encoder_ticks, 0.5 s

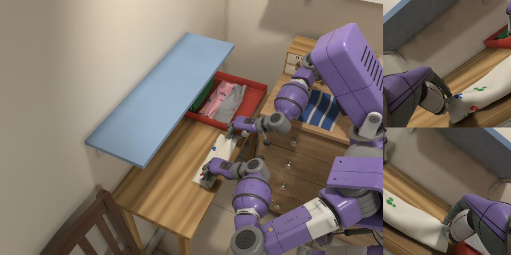R joints 113 40 -109 123 7 -77 103, 546 -79 62, 39 2 -92, 92 4 39, 0, tips 16 44 122, 21 57 125, 3 56 125, -12 52 122. L joints 94 50 -89 126 3 -78 89, 537 130 61, 38 1 -92, -92 -3 -38, 0, tips 17 -46 121, 22 -60 125, 4 -56 124, -12 -54 122. Torso joints 343. Base. Camera 190 826 1168, 35 -58 -73, -88 -48 -4
3333,2502,802,3442,2132,1173,3215,0,16,44,122,21,57,125,3,56,125,-12,52,122,3117,2615,1040,3484,2084,1158,3065,0,17,-46,121,22,-60,125,4,-56,124,-12,-54,122,343,0,0,2048

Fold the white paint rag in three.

3335,2495,812,3412,2153,1197,3201,0,17,58,116,21,45,121,4,49,122,-12,52,122,3122,2607,1049,3455,2102,1178,3053,0,18,-59,115,21,-47,120,4,-52,122,-12,-54,122,343,0,0,2048
